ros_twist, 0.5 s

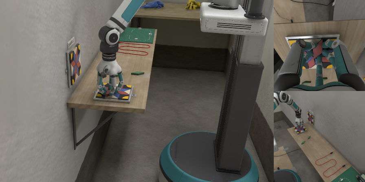R 540 418 36, 1 0 -100, 61 -80 1, 27, tips 0 -24 146, 23 -7 146, 10 13 146, -14 20 146, -26 -8 146. Base. Camera 238 1623 645, 13 -89 -44, -99 -16 4

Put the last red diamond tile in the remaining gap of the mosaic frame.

twist: {linear: {x: 0.000, y: 0.000, z: -0.002}, angular: {x: 0.00, y: 0.00, z: 0.00}}
gripper: {position: 0.030}
thumb: {thumb_x: 0.000, thumb_y: -0.011, thumb_z: 0.003}
index: {index_x: 0.005, index_y: 0.004, index_z: 0.001}
middle: {middle_x: 0.007, middle_y: 0.006, middle_z: 0.003}
ring: {ring_x: -0.002, ring_y: 0.009, ring_z: 0.001}
little: {little_x: -0.012, little_y: -0.006, little_z: 0.006}
cmd_vel: {linear: {x: 0.000, y: 0.000}, angular: {z: 0.000}}
